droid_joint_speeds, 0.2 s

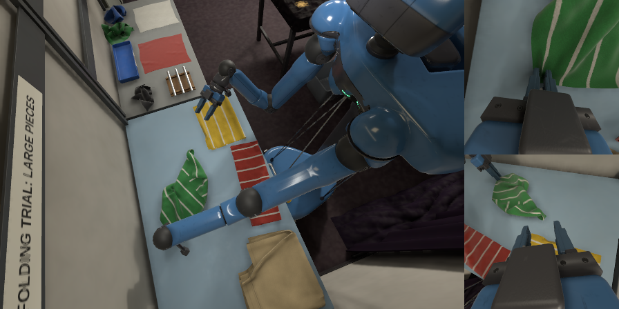R joints 6 17 127 37 -101 -27, 565 -133 992, 58 54 -61, 68 -73 1, 49. L joints 16 60 30 11 -86 -74, 730 352 816, 12 -17 -98, -85 -53 0, 12. Torso joints 562. Base. Camera 445 455 1826, 0 -41 -91, -100 8 -4

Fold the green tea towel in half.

[0.00, 0.00, 0.00, 0.00, 0.00, 0.00, 0.48, 0.00, 0.00, -0.01, 0.00, 0.01, 0.00, 0.93, 0.000, 0.000, 0.000, 0.00]
